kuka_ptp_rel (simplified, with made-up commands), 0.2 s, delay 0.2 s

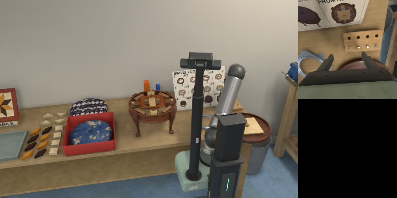R joints 46 35 22 94 -16 54 -17, 514 -280 82, 0 0 -100, -2 -100 0, 88. Torso joints 408. Base. Camera -1094 510 1224, 84 -11 -53, -16 -99 -5

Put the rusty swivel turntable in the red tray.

PTP_REL {A1 0.07, A2 0.12, A3 0.00, A4 -0.15, A5 0.02, A6 0.08, A7 -0.12}
SET_base({forward 0.8, left 47.5, turn_left 0.00})
